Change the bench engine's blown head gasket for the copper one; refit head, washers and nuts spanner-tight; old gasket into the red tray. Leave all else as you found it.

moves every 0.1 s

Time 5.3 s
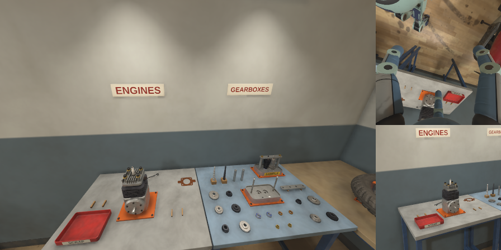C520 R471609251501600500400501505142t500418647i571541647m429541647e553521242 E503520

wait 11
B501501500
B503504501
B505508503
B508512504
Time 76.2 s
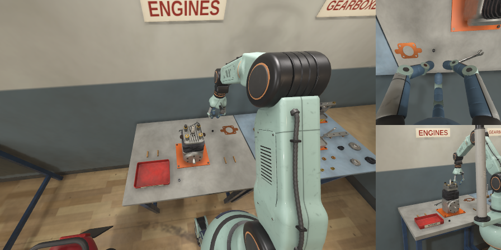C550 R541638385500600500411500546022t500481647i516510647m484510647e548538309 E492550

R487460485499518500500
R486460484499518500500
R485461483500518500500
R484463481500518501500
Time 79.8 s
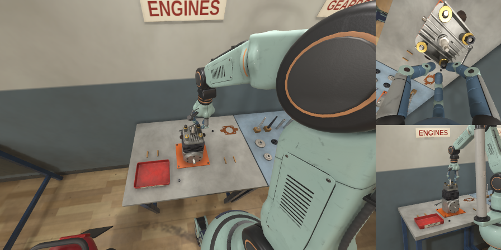C550 R518624352499600500470500595023t500484645i516519647m484509647e543519281 E492550

R484501487t500497501i501492499m499500500
R481500503t500497501
R483500517
R494501521m507505499
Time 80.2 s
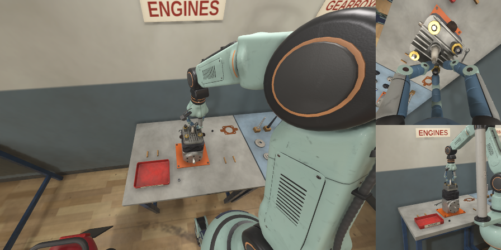C550 R511624355500600499470501595024t500481646i517510646m479508647e540520283 E492550

R508501517
R520500508
R525499501t500506499m501500500
R515500489t500511497
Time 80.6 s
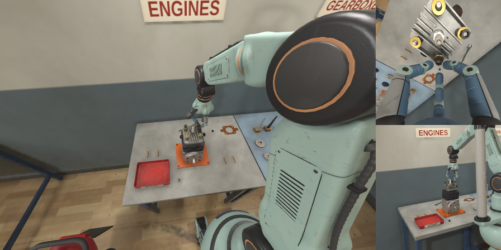C550 R519624357499600499470501595022t500481647i517510646m485511646e542521285 E492550

R500500478t500504499
R489500479t500499500i500497500
R484500488t500496501
R482500504i499493499
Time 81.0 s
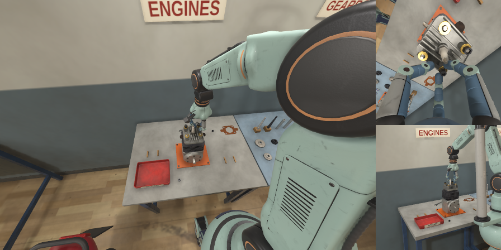C550 R515624350500600499470501595022t500482646i517511647m484511647e542519280 E492550

R482500517
R493500520m507503499
R509500516m507502498
R521500508
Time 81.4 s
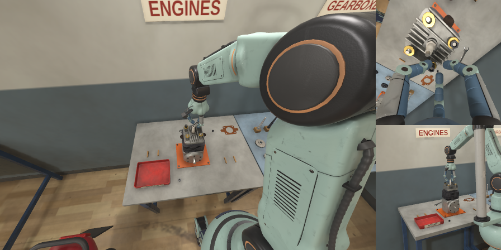C550 R514624357500600498470501595025t500475648i517509647m486511646e541521286 E492550

R525500502t500505499
R514500489t500511496
R500500478t500504499
R489500479t500499500i500498500
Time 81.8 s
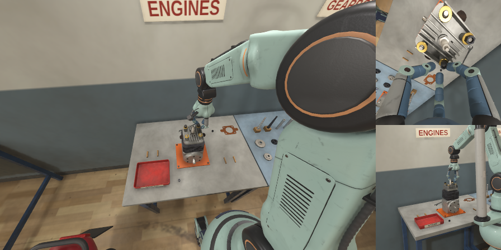C550 R518624352499600499470500595023t500484646i517519648m486511646e543519281 E492550

R484500487
R482500503t500497501i499493499
R483500517
R493501521m507502498
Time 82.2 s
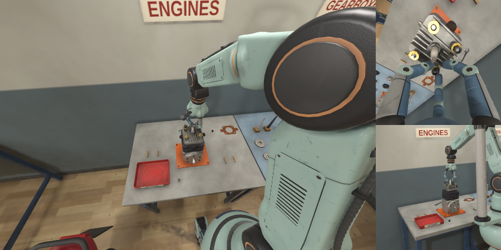C550 R511624355500600499470501595023t500481647i517509647m483512647e540520283 E492550

R508500516m505502499
R521499508
R525500501t500506498
R514501489t500511496
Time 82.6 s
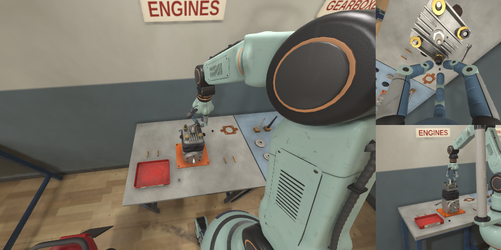C550 R518623357499600499470501595023t500480647i517509647m486514646e542521285 E492550

R500500478t500504499
R490499479t500499500
R485500488t500496501
R482500504
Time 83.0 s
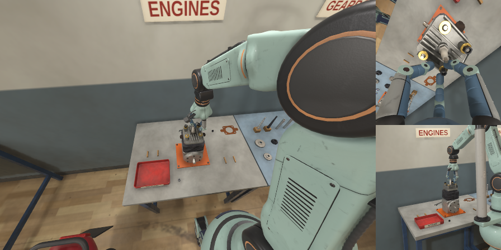C550 R515623350500600499470501595024t500482646i518511647m484514647e542519280 E492550

R482500516m503500499
R495501512m507502498
R512500503
R514499499
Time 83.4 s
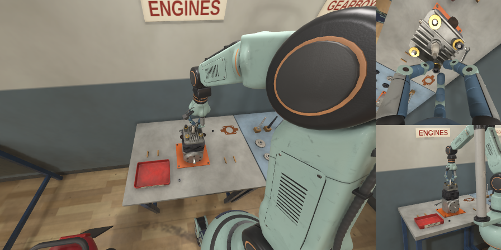C550 R515623354499600499470501595023t500481646i517509647m487515646e541520283 E492550

R506500499
hold
hold
R497499507
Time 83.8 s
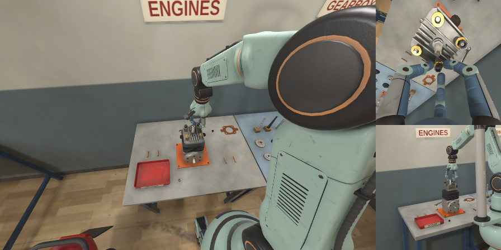C550 R515623354499600499470501595023t500481646i517509647m487515646e542520283 E492550

R497499513
R507500510501500499500
R516500502t500505499
R512500488500500500500t500510497
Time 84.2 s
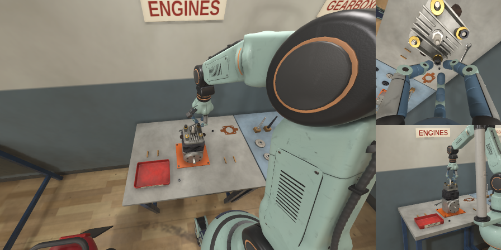C550 R518623357500600500470500595023t500481647i517509647m487515646e542521284 E492550

R501500477t500505499
R490500479t500499500
R484501488i500492499
R481500504t500497501
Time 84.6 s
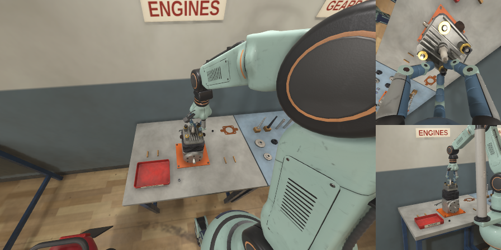C550 R515623350500600500470501595025t500482646i518510647m483515647e542519280 E492550

R482500517m505500499
R494501519m507501498
R510500516
R521499508
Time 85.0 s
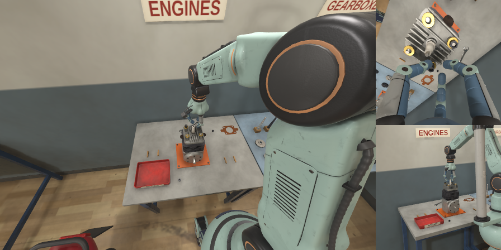C550 R514623357500600499470501595027t500475649i517509647m488517646e541521286 E492550

R525499501t500505498
R515500489t500511496
R501501478t500504498
R489500479t500499500
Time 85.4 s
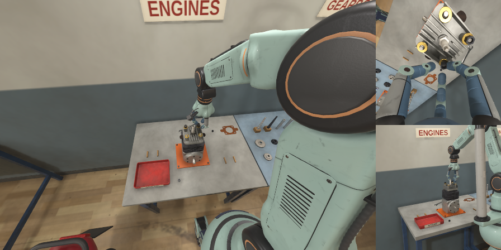C550 R518623352500600500470500595025t500484645i518518648m488517646e543519281 E492550

R484500488i500491499
R481500504t500497501i499494499
R482500517m504500499
R494500520m506501499
